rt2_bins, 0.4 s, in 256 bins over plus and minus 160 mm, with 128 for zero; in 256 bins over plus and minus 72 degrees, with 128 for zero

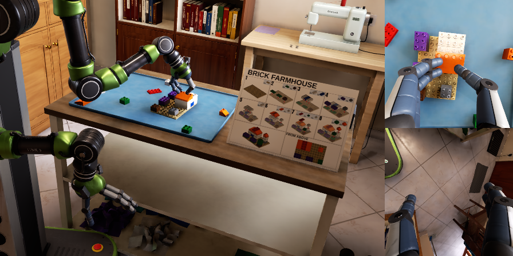R 307 -227 2, 52 -2 -86, 86 -3 52, 126, tips 0 -75 146, 12 74 147, -12 74 147. L 460 492 91, 12 35 -93, 92 -40 -3, 21, tips 0 19 144, 12 -20 145, -12 -20 146. Base. Camera 540 -1130 817, -2 87 -49, 100 6 7

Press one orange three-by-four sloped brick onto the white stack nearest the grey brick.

0 128 128 128 128 128 128 0 128 128 128 128 128 128 128 128 128 128 128 120 128 128 128 203 128 132 129 128 126 128 128 126 128 128 128 128
